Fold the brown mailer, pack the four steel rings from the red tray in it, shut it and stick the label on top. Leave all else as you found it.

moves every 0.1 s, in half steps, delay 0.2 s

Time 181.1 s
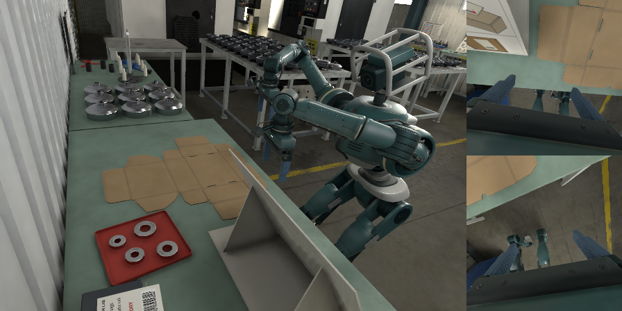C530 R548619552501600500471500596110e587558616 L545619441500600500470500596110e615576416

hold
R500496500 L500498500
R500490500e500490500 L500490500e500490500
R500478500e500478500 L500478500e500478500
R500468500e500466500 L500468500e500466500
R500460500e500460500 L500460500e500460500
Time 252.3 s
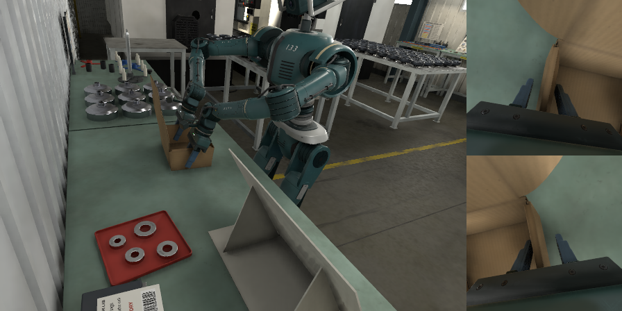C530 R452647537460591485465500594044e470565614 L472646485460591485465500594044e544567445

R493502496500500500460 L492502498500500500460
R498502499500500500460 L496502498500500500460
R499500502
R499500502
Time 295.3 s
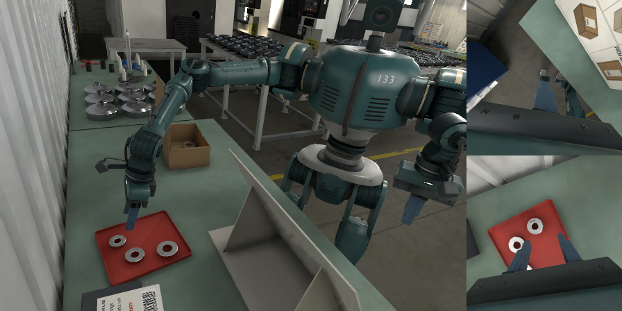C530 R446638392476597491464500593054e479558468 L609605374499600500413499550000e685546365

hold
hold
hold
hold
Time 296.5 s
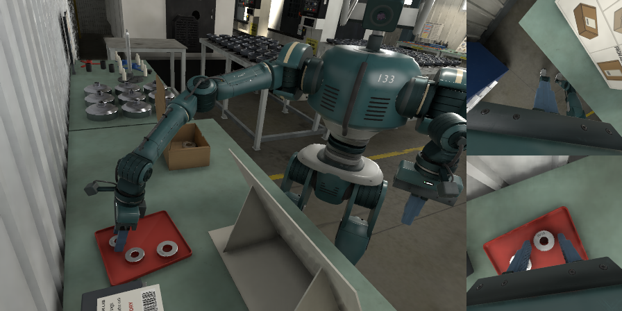C530 R443650387476597491464500593054e486568455 L610605374499600500413499550000e685545365

R500500500500500500477
hold
hold
hold
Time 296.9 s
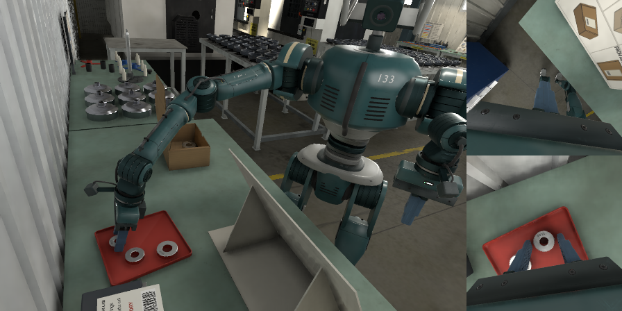C530 R442650387476597491464500593047e486568455 L610605374499600500413499550000e685545365

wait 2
R500496500
R500480500500500500490
R502456504
R515438521
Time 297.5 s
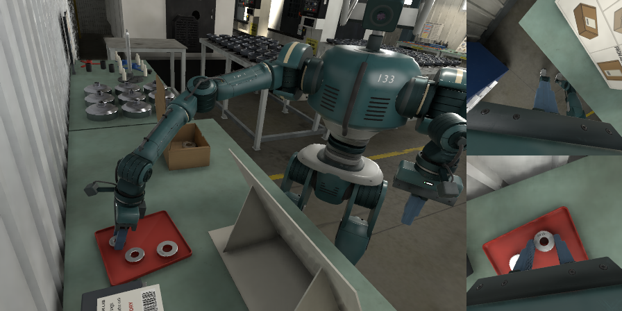C530 R442650387476597491464500593038e486568455 L609605374499600500413499550000e685545365

R532430544e462440574
R547448570e462448592
R560470586e469462601
R566484592e478474601 Le500500500
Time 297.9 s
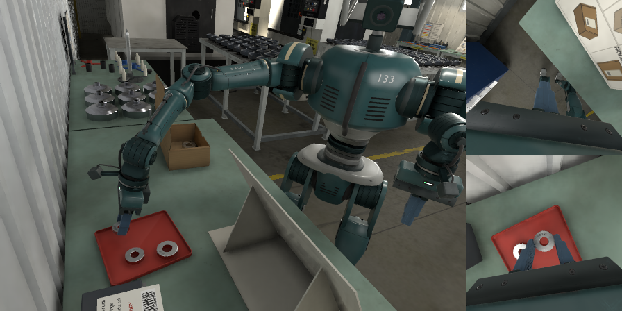C530 R446638392475596490464500593038e481560465 L609605374499600500413499550000e685545365

R566486594e487484601
R566488594e495492595
R565486595e501492594
R564486593
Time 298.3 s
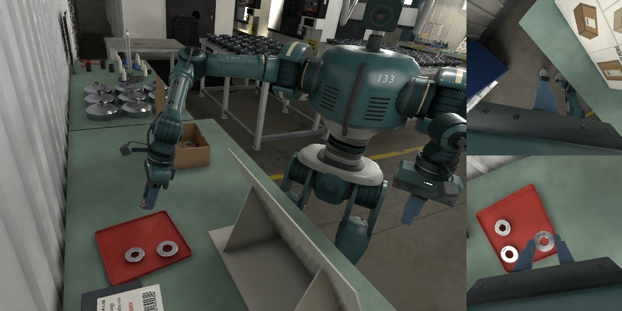C530 R459633410475596490464500593038e476553487 L609605374499600500413499550000e685546365

R566488594
R565488595
R559486598
R549486603
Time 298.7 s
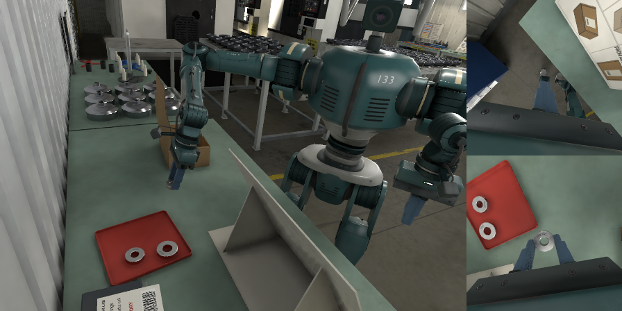C530 R471630428475596490464500593038e477553507 L609605374499600500413499550000e685546365

R533488607
R509490610
R487490610
R468492609e599520609
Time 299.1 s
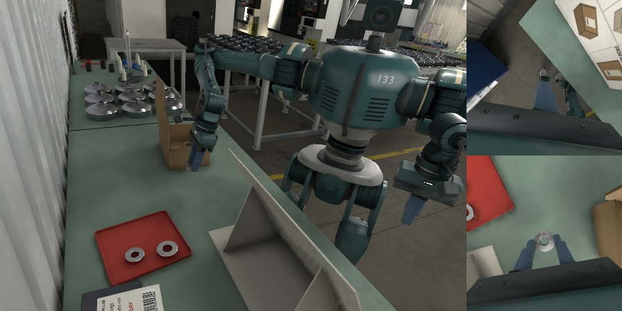C530 R483627452476596490464501593038e485557530 L609605374499600500413499550000e685546365

R458494607e602518594
R455498604e596512572
R450500604e587504556
R449502603e575500540
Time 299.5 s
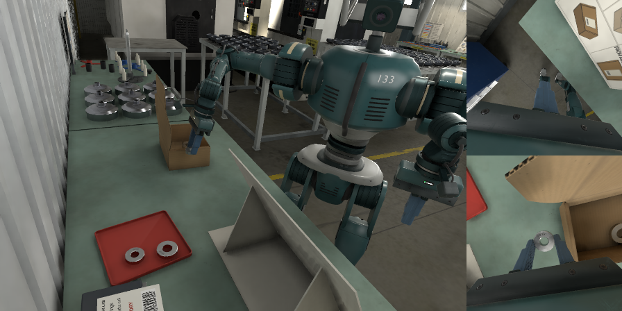C530 R477625475476597490464501593038e506561553 L609605374499600500413499550000e685546365

R448504601e563498531
R447504602e552496523
R446504600e539500514
R447506602e531498511
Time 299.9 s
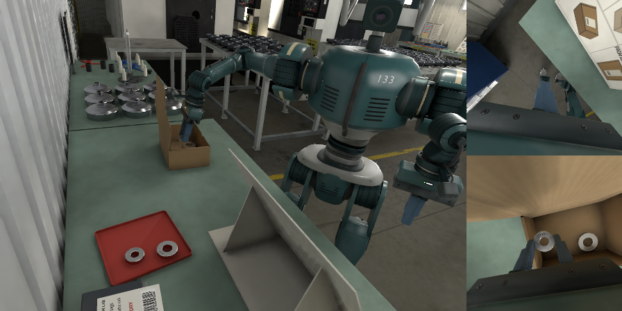C530 R468625494476597490464501593038e522561563 L610605374499600500413499550000e685546365

R451504593e519502506
R469502559
R489500522
hold
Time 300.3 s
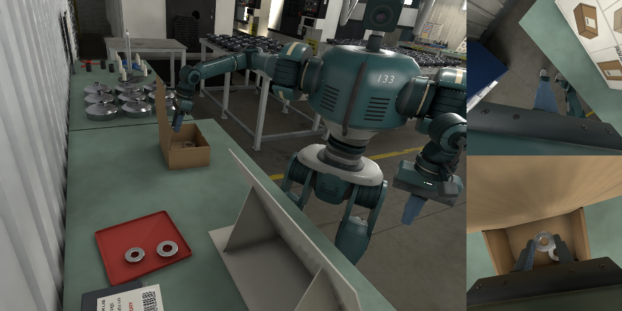C530 R455626518476597490464501593038e529561566 L609605374499600500413499550000e685546365

hold
hold
hold
R499540498
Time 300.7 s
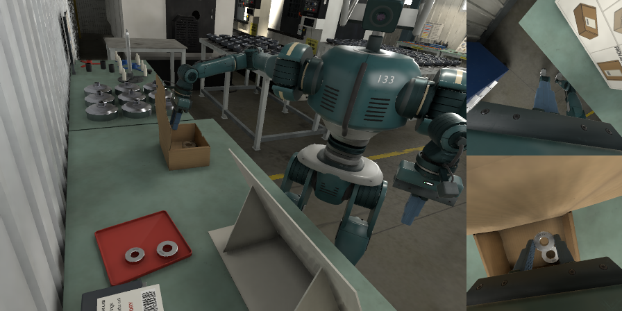C530 R454626521476597491464500593038e530561566 L609605374499600500413499550000e685546365

R499580498
R500598500e487526493
R500590500e486530491
R502566499
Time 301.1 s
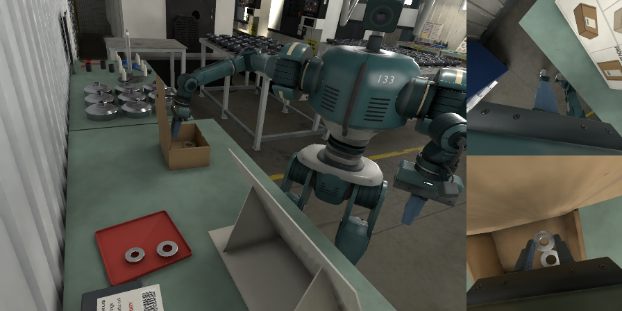C530 R454638521476597491464500593038e528562565 L609605374499600500413499550000e685546365

R502538499
R500516500
R500506500500498500511
hold
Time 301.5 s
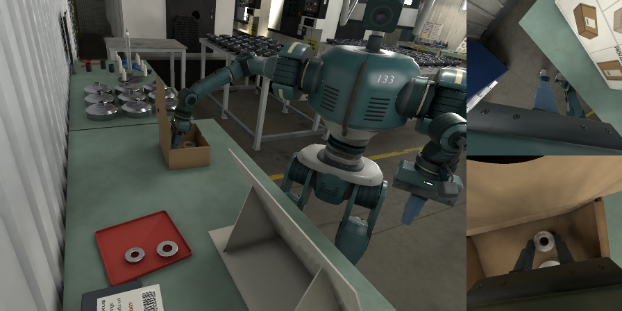C530 R454649521476597491464500593038e525567564 L609605374499600500413499550000e685546365

R498504501
hold
R500492500
R500454500
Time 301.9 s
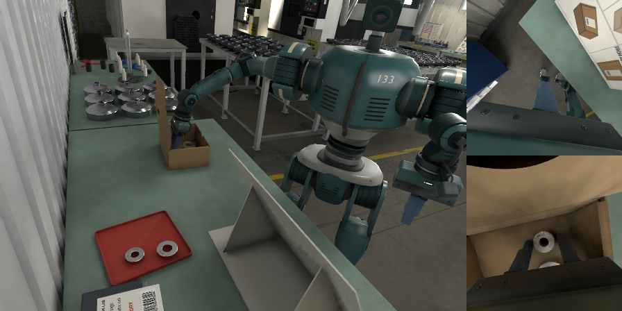C530 R454650521476597490463500593049e525567563 L609605374499600500413499550000e685546365

R502412499e522478511
R510394488e524474512
R518400473e515476508
R531428446e501482502
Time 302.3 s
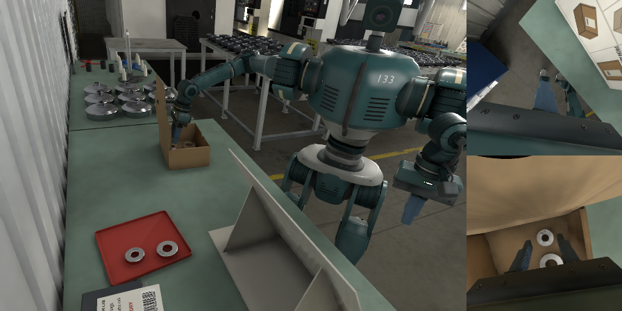C530 R454638520476597490463500593049e527564565 L609605374499600500413499550000e685546365

R542458420e487490497
R551482406e472498490
R551494402e458498484
R551500402e448500477
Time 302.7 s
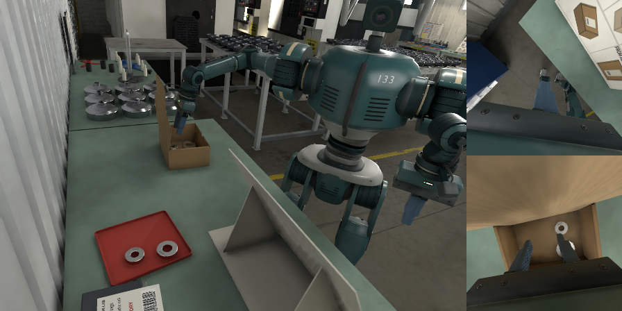C530 R461625507476597490463500593049e528561565 L610605374499600500413499550000e685546365

R552502401500500500516e436502468
R550502400e427504459
R550506400499502498500e416502446
R546506397500508496500e401492430
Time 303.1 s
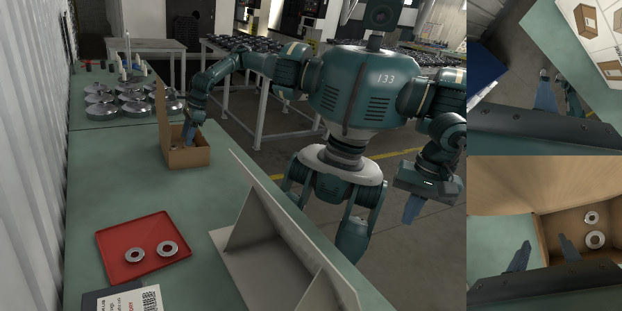C530 R472625486475597491464500593060e517560561 L609605374499600500413499550000e685545365

R542506398499514494500e397486409
R535506394499522489500e398484390
R527508396498528488500
R517512392501528488500
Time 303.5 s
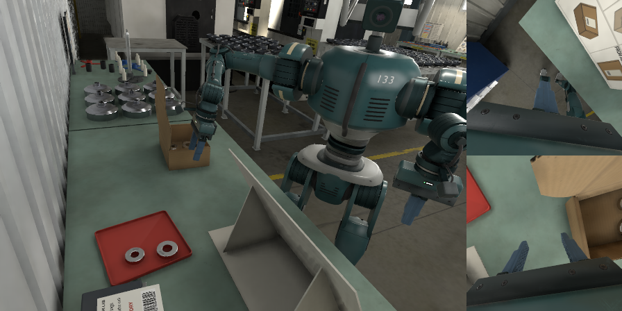C530 R482626464478597493471501596065e497559545 L609605374499600500413499550000e685546365

R506514389499528489500
R495516390499526489500
R490518393499526489500
R484518391499526489500e483490380
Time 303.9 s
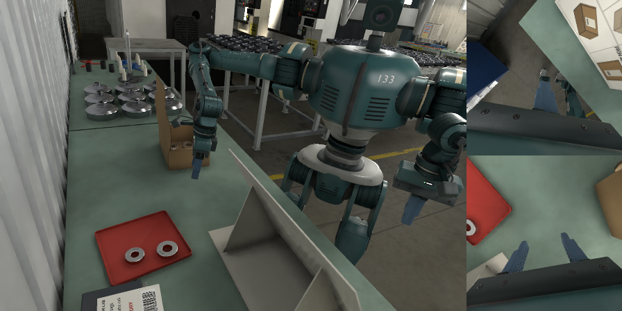C530 R484629441485599497492502600065e480554517 L609605374499600500413499550000e685546365

R483518392499524489500e492494389
R480516391497524490500e501502394
R479518394497524490500e509508396
R479520394500524491500e516516395
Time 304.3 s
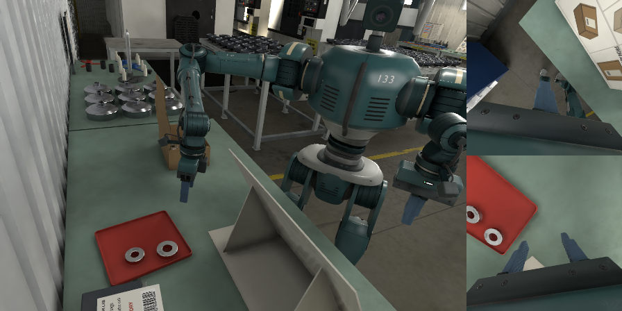C530 R481633418492600500511501599065e475552491 L609605374499600500413499550000e685546365

R479518394500524491500
R481520393499518494500
R481518402498512496500
R489512438
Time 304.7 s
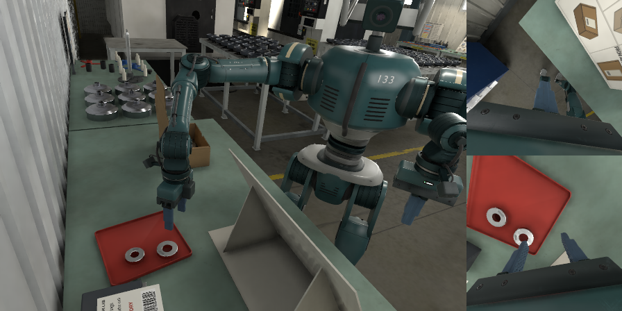C530 R477637395499600501529500596065e479556468 L609605374499600500413499550000e685546365

R494504480
hold
hold
hold
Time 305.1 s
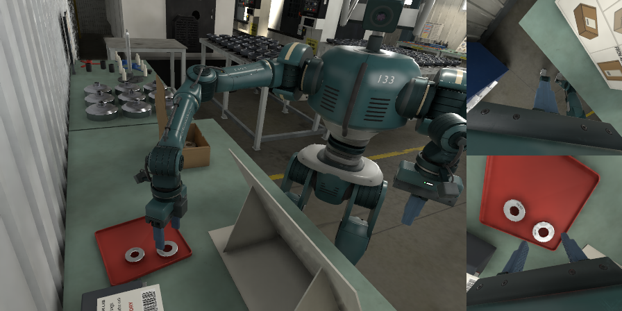C530 R476639384500600500532500595065e485560455 L609605374499600500413499550000e685546365

hold
R497528499
R495556496
R498556496
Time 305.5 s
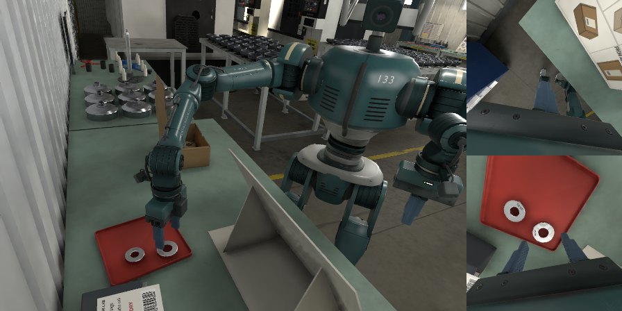C530 R475640384500600500532500595065e485560455 L610605374499600500413499550000e685546365

R499538498
R500520500
R500510500
hold
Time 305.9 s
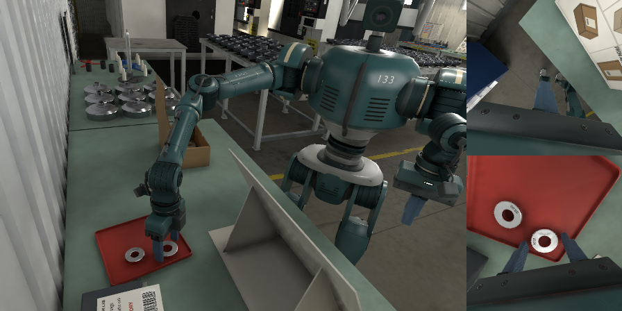C530 R475649383500600500532500595065e487566452 L609605374499600500413499550000e685546365

hold
R500500500500500500477
hold
hold
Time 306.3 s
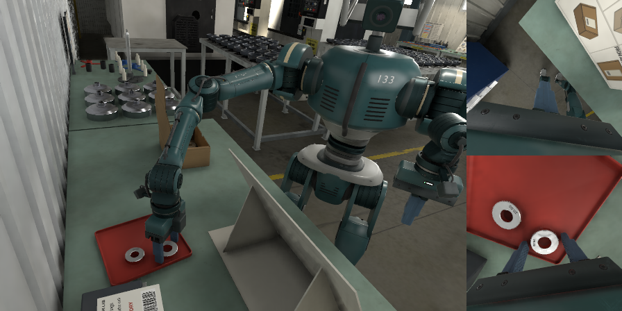C530 R475651383500600500532500595064e488567452 L609605374499600500413499550000e685546365

hold
R500496500e500490496
R500478500500500500491
R502456504
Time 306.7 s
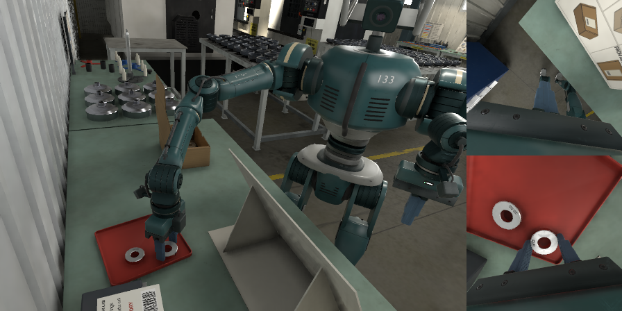C530 R475651383500600500532500595050e488567452 L609605374499600500413499550000e685546365

R505436522
R509428547500498500500
R513442577500490500500
R518466601502482499500e462468601
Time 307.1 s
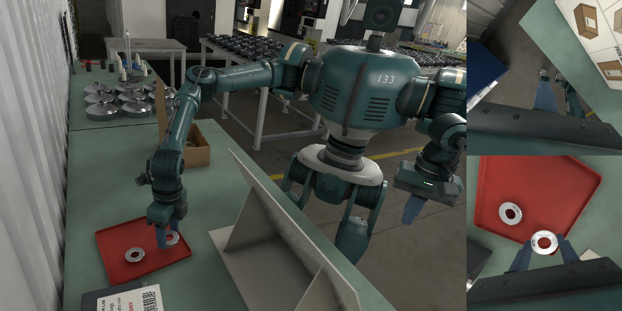C530 R476641386500600500532500595050e485561456 L609605374499600500413499550000e685546365

R520482609502478499500e471476605 Le500500500
R520484609502476499500e479484608
R521484611502474499500e487492610
R520484609502474499500e495494613
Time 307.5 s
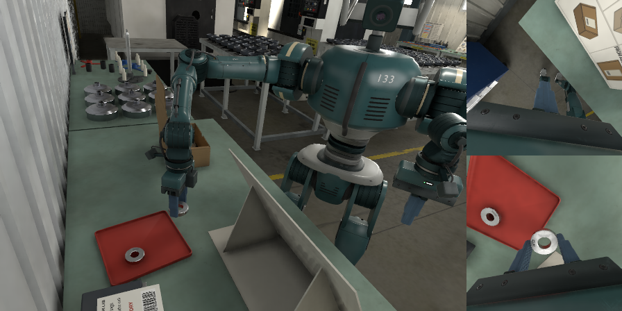C530 R479633407499600500519501598050e477554476 L609605374499600500413499550000e685546365

R519486612502474499500e504500613
R519484612502474499500e513504617
R519486612502474499500e524508616
R517486612500474500500
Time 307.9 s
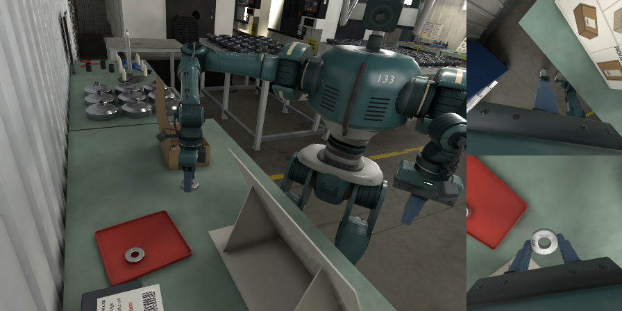C530 R483630431500600500500500600050e476553500 L609605374499600500413499550000e685546365

R515488612500472500500
R512488611502472499500
R509490613503472501500
R504492613503474501500e584526610
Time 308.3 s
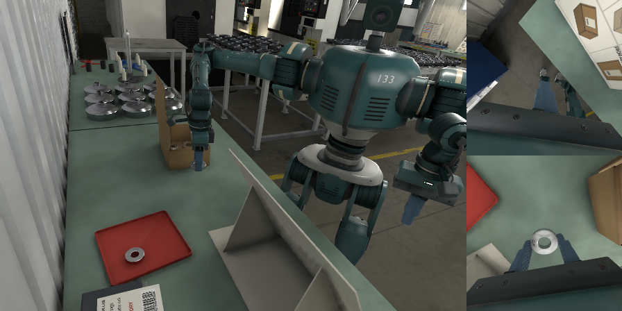C530 R487627454500600499480501598050e483555525 L609605374499600500413499550000e685546365

R498494614502482499500
R491496613502488499500
R481500611
R471504609e594504560
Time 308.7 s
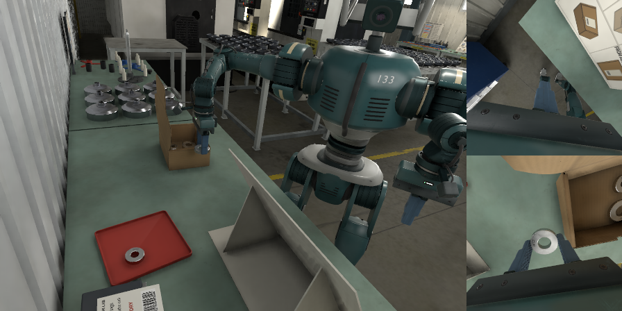C530 R487625478500600500465500594050e500560549 L609605374499600500413499550000e685546365

R465508606e585506546
R463508598e568504532
R477504561
R491500522
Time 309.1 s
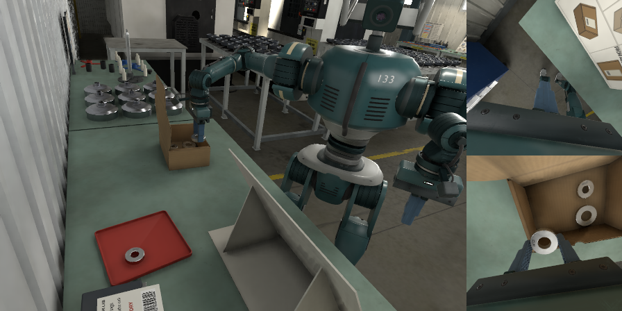C530 R481626501500600500463500593050e520561562 L609605374499600500413499550000e685546365

hold
hold
R500542496
R499584494e479510490
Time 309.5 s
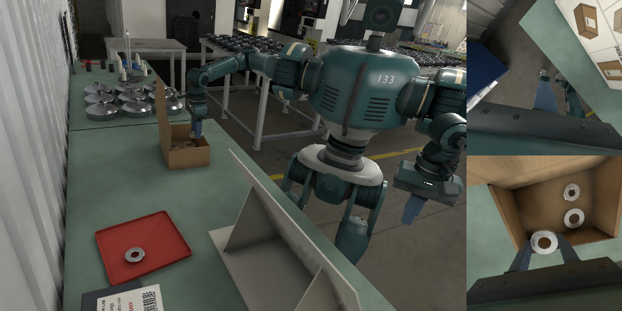C530 R478626507500600500464500593050e525561564 L609605374499600500413499550000e685546365

R499602494e477516490
R500594496498502501500e475516486
R503566496e480514488
R502536499
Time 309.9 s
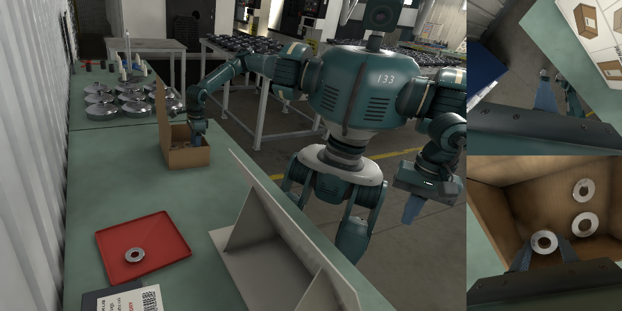C530 R478643506500600501464500593050e521563563 L609605374499600500413499550000e685546365

R500514500
R500506500500500500512
hold
hold
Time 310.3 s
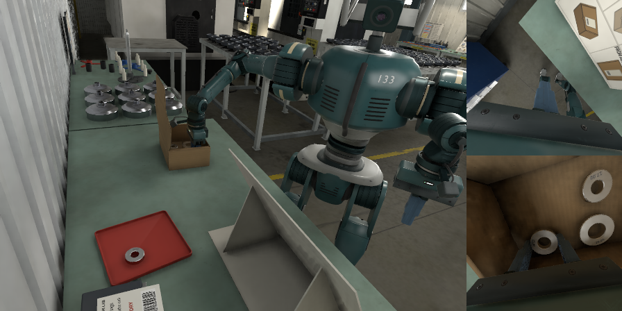C530 R478650505500600500464500593050e519565561 L610605374499600500413499550000e685546365

hold
R500492500
R501456502
R502416499e525484514
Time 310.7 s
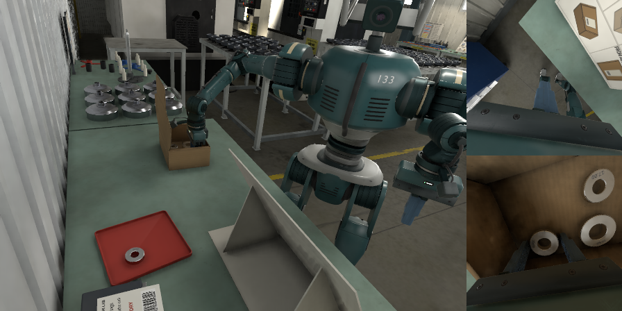C530 R478651505500600500464500593062e518565561 L610605374499600500413499550000e685546365

R505396493e524488512
R509400482e509488504
R519424454e483494493
R529450425502498499496e453502479
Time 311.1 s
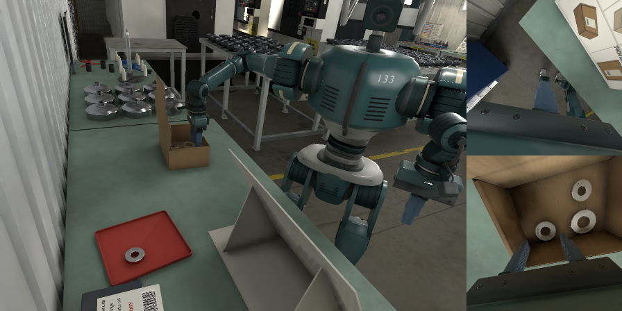C530 R479633504500600500464500593062e523562563 L610605374499600500413499550000e685546365

R531476407
R529496399499500498500
R521504397
R514506396498500501500
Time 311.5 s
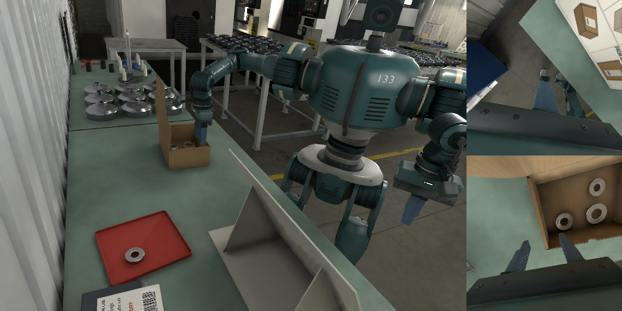C530 R485624488500600501464499593058e514562559 L610605374499600500413499550000e685546365

R507506395498500505500
R500506394497500508500
R491506395496500509500
R484508396495500507500
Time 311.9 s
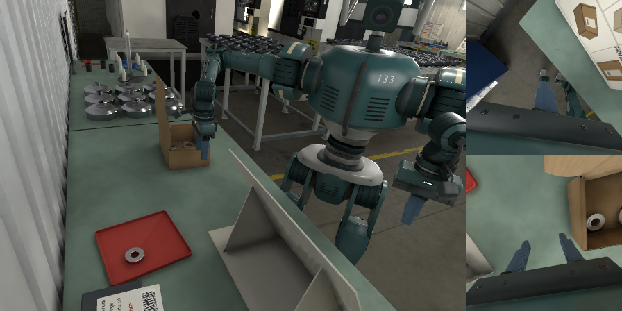C530 R487626466497600500464499593058e494558542 L609605374499600500413499550000e685546365

R476510397495500507500
R469512401496500509500e462484400
R465514401496500509500e470482398 Le498496501
R461514403496500509500 Le500506500
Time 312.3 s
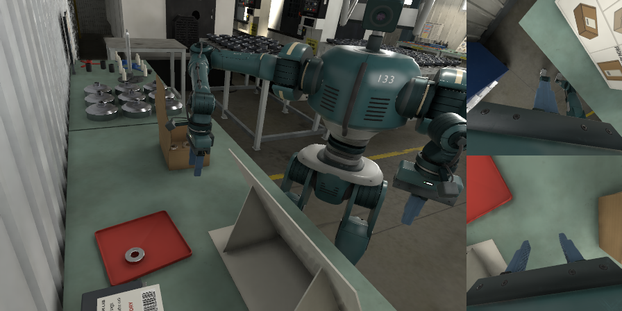C530 R484628446492600497464500593058e481555520 L609605374499600500413499550000e685546365

R457514403495500507500
R459514402496500506500
R458514405497500508500
R458516405497498508500
